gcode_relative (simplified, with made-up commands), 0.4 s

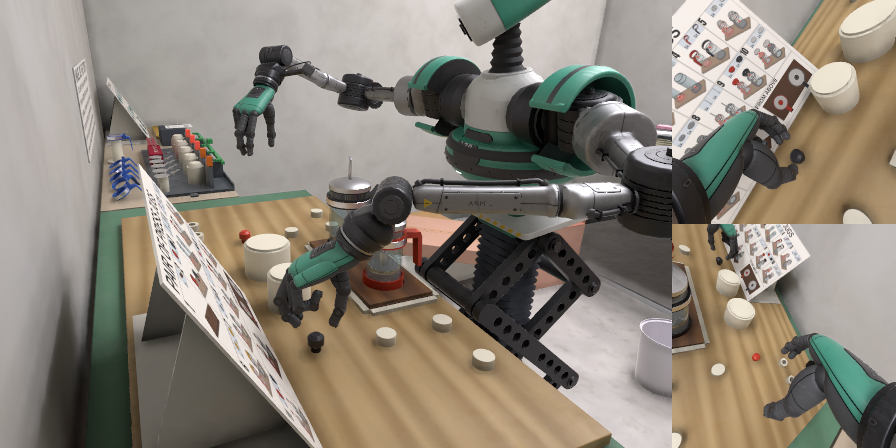R 512 -278 225, 0 0 -100, 77 64 0, 83, tips 15 -3 124, 24 96 125, 6 96 125, -10 40 66, -22 39 60. L 574 247 76, 0 0 -100, -86 51 0, 40, tips 15 -19 124, 24 -74 125, 6 -74 125, -10 -40 66, -22 -39 59. Base. Camera 799 831 466, -38 -85 -36, -92 40 1

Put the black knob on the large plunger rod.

T2 G91 G1 X0.0 Y0.3 Z-26.2 A0.0 B0.0 C0.0 S40.2
